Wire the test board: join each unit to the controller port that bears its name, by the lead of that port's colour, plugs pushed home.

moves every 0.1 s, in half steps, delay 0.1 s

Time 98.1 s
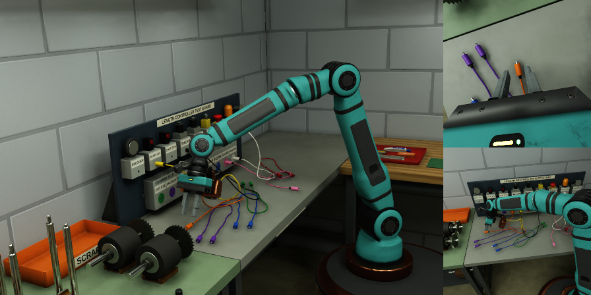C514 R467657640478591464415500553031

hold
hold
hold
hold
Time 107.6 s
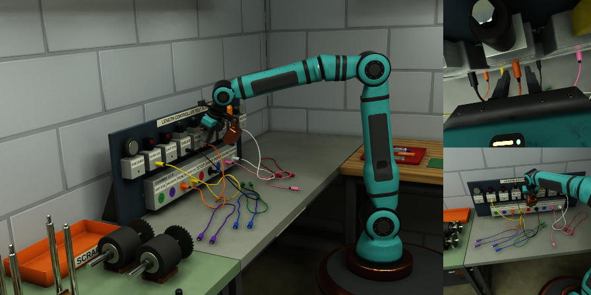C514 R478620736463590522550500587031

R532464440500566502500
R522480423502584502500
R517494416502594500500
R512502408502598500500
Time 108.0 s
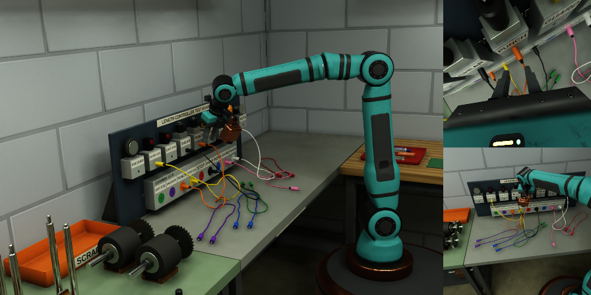C514 R483614727472590534577500564031

R511506404502600500500
R513508398502600500500
R512512392500600500500
R514514388500600500500
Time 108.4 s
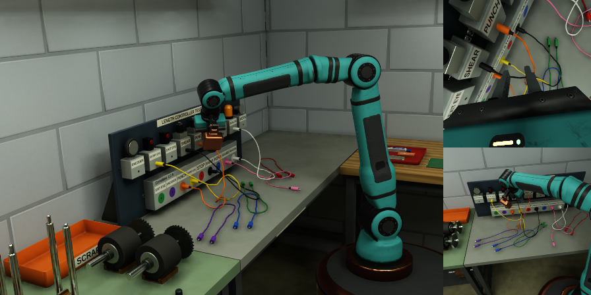C514 R485615710496589545600500509031

R514514388500600500500
R513514386502600498500
R511514384502600498500
R509516386500600498500
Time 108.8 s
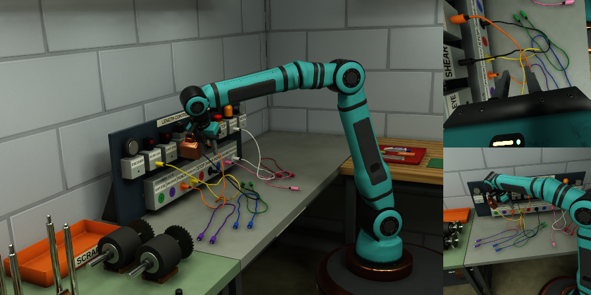C514 R486618688525589539583501445031

R507516386500600498500
R506516391498600498500
R502516393498600498500
R499516398498600498500
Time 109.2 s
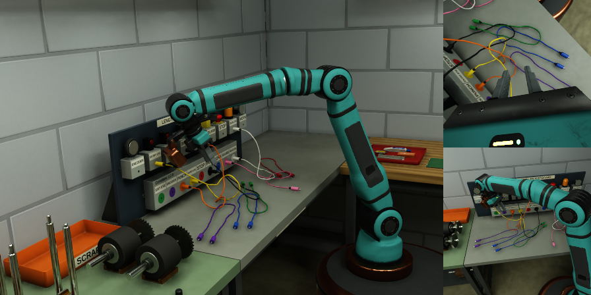C514 R487621668543588519538501407031

R497516400498600498500
R493514404498600498500
R492514408498600500500
R488514413498602500500
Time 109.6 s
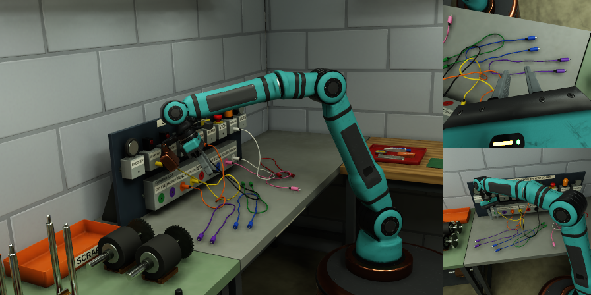C514 R486624653547588495487501401031

R487514417496602500500
R483514421496602500500
R482514426496600500500
R480520428496600500500
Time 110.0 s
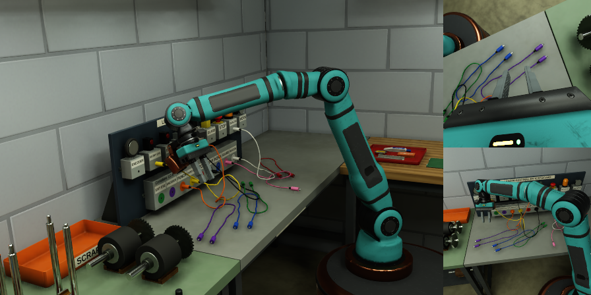C514 R484627638536588469433501426031

R478528432496600500500
R479548436496602502500
R477570442496598502500
R481598454496582502500
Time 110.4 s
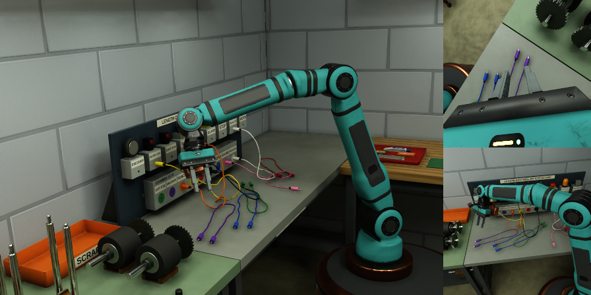C514 R480632626513587453403501477031

R484614468498560502500
R490608483498536502500
R497586492500520502500
R500554500
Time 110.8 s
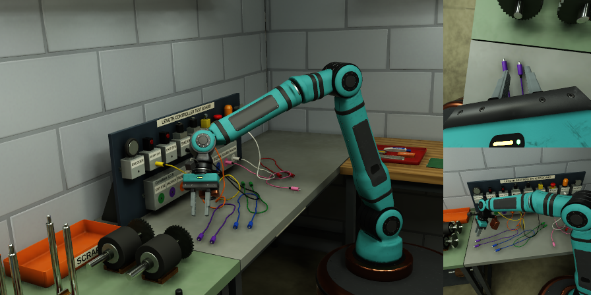C514 R477651619492587451401501517031

R502530502
R502512502
R502502500
hold
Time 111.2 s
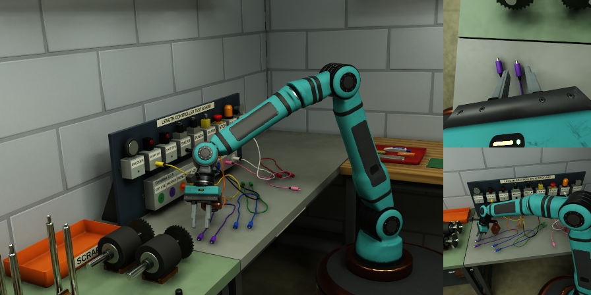C514 R477659619490587451402501521031

hold
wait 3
R502516500500504502500
R502532500500506502500
R502538500
